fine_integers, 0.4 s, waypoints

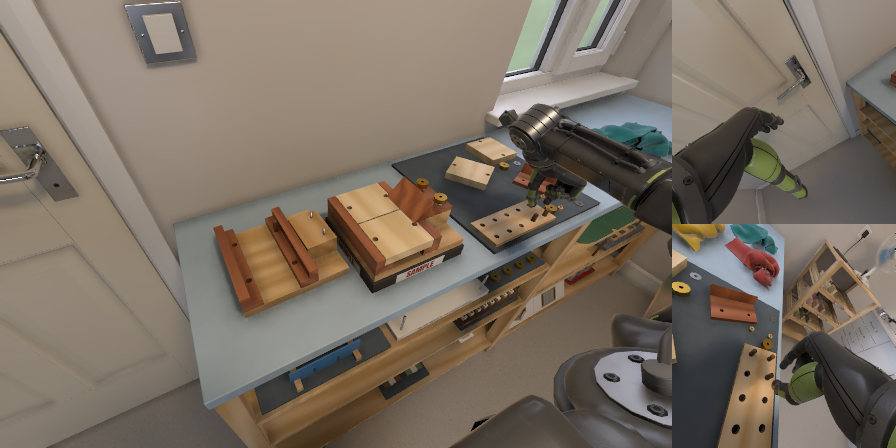R 365 -691 79, -3 -6 -100, -30 -95 6, 9, tips 15 29 124, 15 64 125, 6 43 74, -10 40 66, -21 40 59. L 479 329 318, 0 0 -100, -100 0 0, 96, tips 15 12 123, 21 -106 124, 4 -106 125, -13 -107 122, -28 -104 102. Base. Camera 95 -39 512, 65 -33 -69, -45 -89 0
36492,-69144,7863,30460,-4744,-259,940,1524,2908,12419,1513,6381,12500,629,4314,7371,-967,4002,6573,-2110,3951,5902,47905,32853,31796,22148,-22208,6,9600,1531,1207,12303,2108,-10566,12423,400,-10620,12530,-1252,-10688,12155,-2813,-10439,10221,0,0,0

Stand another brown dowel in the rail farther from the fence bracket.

36127,-70025,6310,30324,-5204,-219,912,1546,2983,12420,1467,6310,12538,618,4334,7335,-972,4015,6524,-2087,3952,5914,47900,32874,31789,22139,-22198,16,9600,1495,1149,12311,2108,-10566,12423,400,-10620,12530,-1252,-10689,12155,-2813,-10439,10221,-1,-12,2
